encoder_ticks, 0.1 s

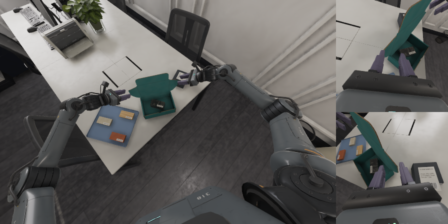R joints 42 52 -47 79 -43 10 -133, 635 -271 228, 51 64 -57, 78 -63 0, 40. L joints 54 34 -58 70 -47 6 -134, 658 102 228, 36 -72 -59, -89 -46 2, 41. Torso joints 497. Base. Camera 213 -20 854, 35 -13 -93, -35 -94 0
2521,2638,1510,2944,1558,2163,531,40,2659,2430,1389,2841,1510,2116,519,41,497,0,0,2048

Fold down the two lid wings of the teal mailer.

2519,2639,1510,2945,1559,2163,532,40,2672,2414,1381,2795,1523,2144,487,41,497,0,0,2048
